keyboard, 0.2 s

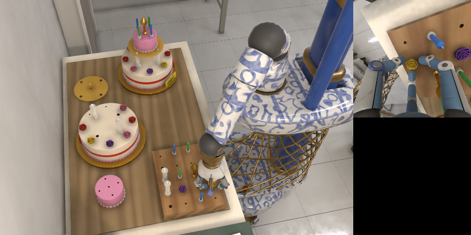R 122 1150 608, 8 100 4, -81 4 59, 35, tips 0 -26 147, 22 13 147, -22 12 147. Base. Camera 1217, 0 79 61, 100 0 0

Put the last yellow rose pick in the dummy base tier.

> f3
